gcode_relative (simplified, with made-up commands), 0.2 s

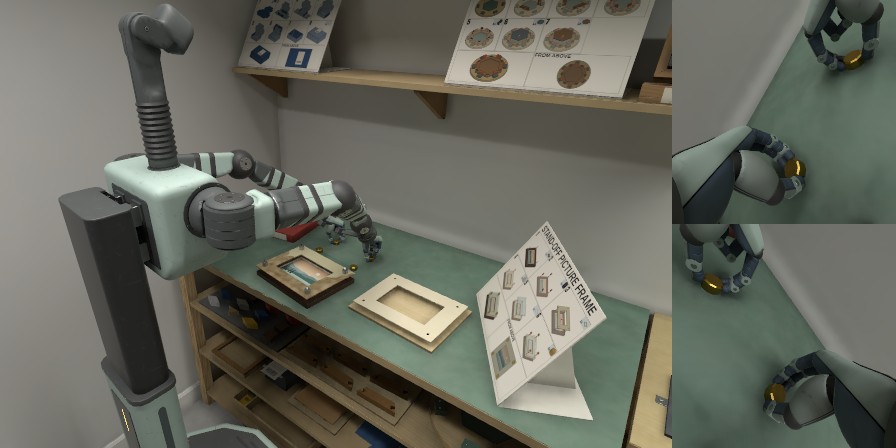R 674 -110 873, 0 0 -100, 98 18 0, 19, tips 13 23 104, 20 54 105, 5 55 105, -9 36 47. L 684 62 875, 0 0 -100, -95 31 0, 19, tips 13 -23 104, 20 -55 105, 6 -55 105, -9 -36 46. Base. Camera -343 -886 1617, 66 61 -43, 68 -74 -1

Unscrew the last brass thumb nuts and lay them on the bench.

T1 G91 G1 X0.0 Y0.0 Z0.0 A0.0 B0.0 C0.0 S4.2
T1 M100 (thumb) -0.9 -5.8 1.8
T1 M100 (index) 0.8 2.6 0.1
T1 M100 (middle) -0.2 3.3 1.4
T2 G91 G1 X0.4 Y0.0 Z1.1 A0.0 B0.0 C0.0 S4.4
T2 M100 (thumb) -1.2 6.2 1.9
T2 M100 (index) 1.2 -4.2 1.0
T2 M100 (middle) 0.1 -2.7 0.8
